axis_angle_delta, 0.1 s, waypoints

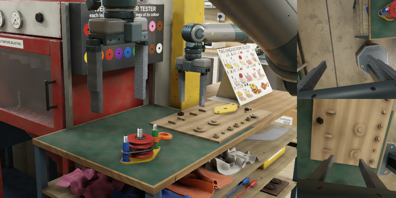R 588 -224 119, -1 -1 -100, -100 6 1, 78. L 408 418 283, 0 0 -100, 0 -100 0, 128. Base. Camera -68 985 474, 56 -79 -25, -81 -58 2

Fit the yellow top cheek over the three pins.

right position: -0.2 -13.5 0.0; rotation: -0.75 0.05 -0.66 1.0; gripper: 9.1
left position: 0.0 0.0 0.0; rotation: 0.95 -0.31 0.07 0.1
base: 0.0 0.0 0.0
